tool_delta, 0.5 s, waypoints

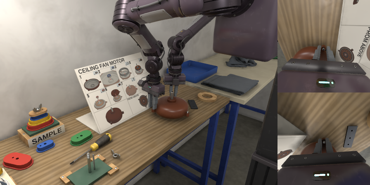R 191 523 1134, 0 100 0, 100 0 6, 13. L 72 519 1002, 0 100 0, -67 0 74, 19. Base. Camera 577, 0 41 91, 100 -1 0

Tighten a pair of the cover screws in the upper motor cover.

R500500501500500483500 L501499505500500500497 B500500500
